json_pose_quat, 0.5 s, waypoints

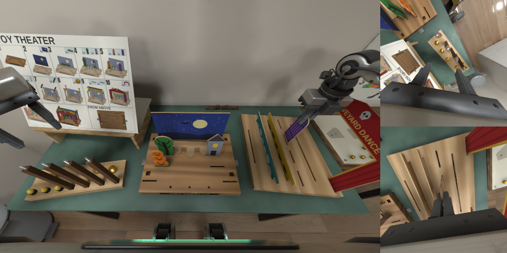R 444 -410 145, 0 0 -100, -9 -100 0, 3. L 290 330 286, 0 0 -100, -71 70 0, 60. Base. Head 0 52. Camera 115 0 531, 61 0 -79, 0 -100 0
{"right": {"position": [0.444, -0.410, 0.145], "rotation": [0.000, -0.999, 0.045, 0.001], "gripper": 0.003}, "left": {"position": [0.290, 0.330, 0.286], "rotation": [0.000, 0.384, -0.923, -0.001], "gripper": 0.060}, "base": [0.000, 0.000, 0.000], "head": [0.001, 0.909]}

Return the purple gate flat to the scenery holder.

{"right": {"position": [0.444, -0.409, 0.138], "rotation": [0.001, -0.999, 0.044, 0.001], "gripper": 0.000}, "left": {"position": [0.289, 0.330, 0.286]}, "head": [0.001, 0.908]}
